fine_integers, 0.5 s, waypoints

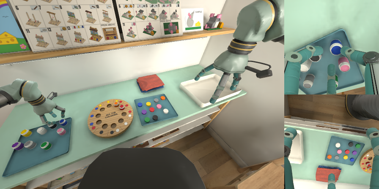R 423 -305 1114, 0 0 -100, 0 100 0, 142, tips 0 -82 147, 71 41 147, -71 41 147. L 451 521 856, 0 0 -100, 45 -89 0, 42, tips 0 29 147, 25 -14 147, -25 -15 147. Base. Camera 108 0 1381, 72 -1 -69, -1 -100 0
42276,-30505,111418,2,-31397,-15,14210,0,-8182,14668,7070,4081,14674,-7069,4079,14675,45076,52122,85566,-30547,-7266,-61,4160,0,2912,14700,2478,-1406,14668,-2479,-1464,14655,0,0,0

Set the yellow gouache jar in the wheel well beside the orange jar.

42281,-30444,111431,2,-31389,-7,14210,0,-8180,14669,7067,4080,14675,-7068,4079,14675,38015,69152,85551,-30186,-8644,-41,4169,0,2967,14686,2515,-1415,14678,-2480,-1406,14671,15,-2,-1
